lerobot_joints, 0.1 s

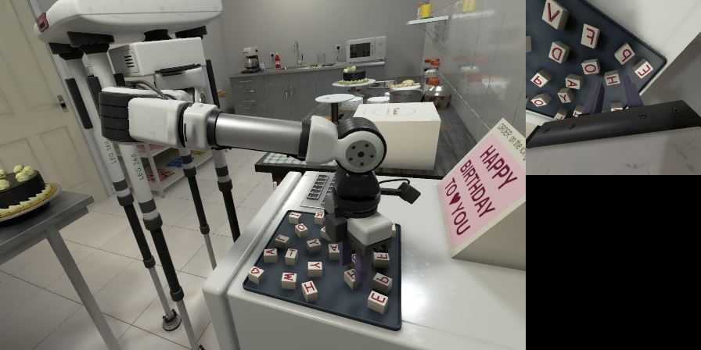R joints 48 99 -102 86 -79 80 -29, 810 -67 46, -1 0 -100, 90 -43 -1, 34. Torso joints 648. Base. Camera 989 -406 409, -68 60 -42, 70 70 -12
{"j1.pos": 48.4, "j2.pos": 99.4, "j3.pos": -101.6, "j4.pos": 85.6, "j5.pos": -79.2, "j6.pos": 79.7, "j7.pos": -29.1, "grip.pos": 31, "t1.pos": 647.9, "forward.pos": 0.0, "left.pos": 0.0, "turn_left.pos": 0.0}

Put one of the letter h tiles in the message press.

{"j1.pos": 48.4, "j2.pos": 98.9, "j3.pos": -102.1, "j4.pos": 86.0, "j5.pos": -79.7, "j6.pos": 79.1, "j7.pos": -28.7, "grip.pos": 31, "t1.pos": 647.9, "forward.pos": 0.0, "left.pos": 0.0, "turn_left.pos": 0.0}
